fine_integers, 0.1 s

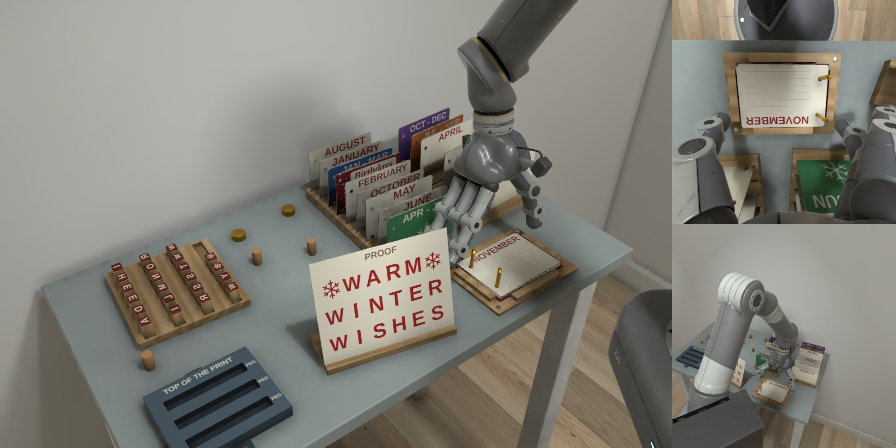R 240 -368 51, -11 19 -98, 83 56 1, 146, tips 0 -86 176, 30 119 162, 0 83 178, -30 119 162. Base. Camera 445 464 692, 5 -80 -60, -100 -4 -2
23953,-36849,5148,-13815,-26101,-1685,14567,0,-8593,17599,3034,11909,16189,0,8304,17829,-3034,11907,16191,0,0,0

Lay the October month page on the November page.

23921,-36826,9477,-14180,-26837,-1247,14522,0,-8515,17614,3034,12215,15884,0,8294,17838,-3034,12212,15886,0,0,-1
